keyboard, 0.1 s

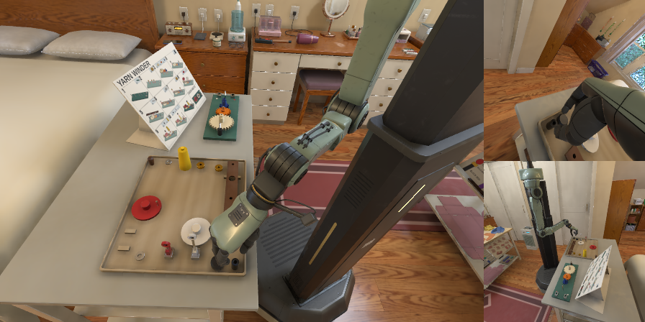R 11 551 236, 0 100 0, -84 0 -55, 16, tips 19 31 148, 20 81 150, 8 52 89, -13 48 80. Base. Camera 630, 4 70 71, 100 -5 0

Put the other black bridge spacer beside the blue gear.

> f3
